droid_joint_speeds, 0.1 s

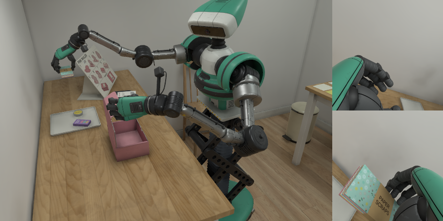R joints 87 13 -21 45 10 -83 -10, 727 -303 1170, 7 -34 -94, 99 9 4, 51, tips 14 13 124, 21 79 125, 4 79 126, -13 72 122, -28 74 109. L joints 36 52 -1 102 95 -56 51, 558 243 1211, 15 -95 -26, -99 -16 -1, 32, tips 15 -23 124, 21 -70 125, 4 -70 125, -13 -70 121, -27 -73 109. Torso joints 283. Base. Camera 685 1074 1605, -30 -83 -47, -94 35 -2

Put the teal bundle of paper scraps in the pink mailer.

[-0.77, 0.26, 0.08, 1.34, 0.04, -0.52, 0.19, 0.62, 0.000, 0.000, 0.000, 0.000, 0.000, 0.000, 0.000, 0.000, 0.000, 0.000, 0.000, 0.000, 0.000, 0.000, 0.000, 0.01, 0.00, -0.01, 0.00, -0.01, 0.00, 0.01, 0.66, 0.000, 0.000, 0.000, 0.000, 0.000, 0.000, 0.000, 0.000, 0.000, 0.000, 0.000, 0.000, 0.000, 0.000, 0.000, 0.000, 0.000, 0.000, 0.00]
